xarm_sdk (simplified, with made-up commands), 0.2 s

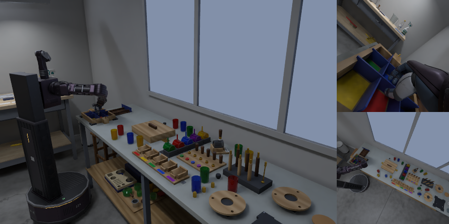R 406 -147 47, 7 13 -99, 36 92 15, 19, tips 13 23 105, 20 56 106, 5 55 105, -8 34 55, -18 33 50. Base. Camera -991 -1868 732, 79 53 -31, 55 -83 -2
arm.set_servo_cartesian([406.1, -147.2, 46.9, 171.3, 1.1, 158.6])
arm.set_gripper_position(203)
arm.move_thumb(12.6, 23.4, 104.7)
arm.move_index(20.4, 55.5, 105.8)
arm.move_middle(5.3, 54.9, 105.1)
arm.move_ring(-8.5, 33.7, 54.5)
arm.move_little(-17.7, 32.8, 50.3)
base.move(0.0, 0.0, 0.0)

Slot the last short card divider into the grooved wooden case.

arm.set_servo_cartesian([410.3, -147.9, 81.6, 171.2, 1.0, 157.6])
arm.set_gripper_position(202)
arm.move_thumb(12.6, 23.5, 104.7)
arm.move_index(20.4, 55.4, 105.8)
arm.move_middle(5.3, 54.8, 105.1)
arm.move_ring(-8.8, 33.7, 55.0)
arm.move_little(-17.0, 32.1, 49.9)
base.move(-0.2, 0.1, 0.0)
